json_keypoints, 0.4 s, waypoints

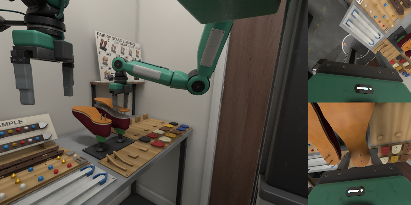R 517 -184 186, 1 0 -100, 3 -100 0, 61. L 340 193 301, 0 0 -100, 50 -86 0, 110. Base. Camera -37 343 353, 55 -82 -18, -83 -56 5
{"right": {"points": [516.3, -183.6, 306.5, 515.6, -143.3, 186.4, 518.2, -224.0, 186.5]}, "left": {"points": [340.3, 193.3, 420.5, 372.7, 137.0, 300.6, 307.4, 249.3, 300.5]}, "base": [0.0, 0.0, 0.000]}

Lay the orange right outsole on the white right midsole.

{"right": {"points": [515.7, -183.4, 295.3, 515.4, -148.6, 175.3, 517.6, -218.3, 175.4]}, "left": {"points": [340.2, 193.2, 420.6, 372.7, 136.8, 300.6, 307.3, 249.2, 300.5]}, "base": [0.1, 0.1, 0.000]}
